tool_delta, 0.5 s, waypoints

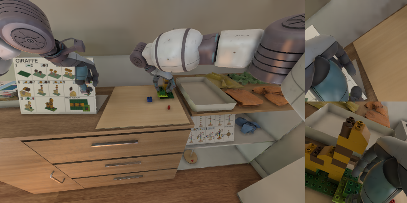R 65 317 569, 1 98 20, 100 -2 2, 39, tips 22 28 153, 31 87 155, 6 88 154. L -267 223 397, -1 100 -1, 6 -1 -100, 14, tips 24 -34 134, 26 -81 135, 9 -54 93. Base. Camera 1246, 0 59 80, 100 0 0

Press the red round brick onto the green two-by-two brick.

R451575445506494468506t500497501i499504500m500503501 L565495519500500495496t500498499i500504499m500500500 B500500500
